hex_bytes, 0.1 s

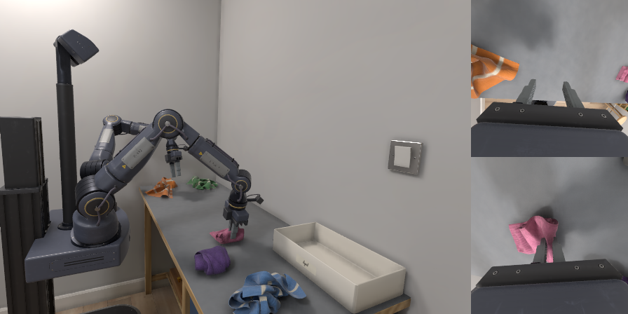R 4 435 970, -12 97 21, 44 24 -86, 11. L -312 319 1449, 19 95 -24, 59 -31 -75, 55. Base. Camera 1231, 1 14 99, 100 -4 0

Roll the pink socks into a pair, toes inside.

8068DE7C97FF800809F3780080080080080080080D800800800
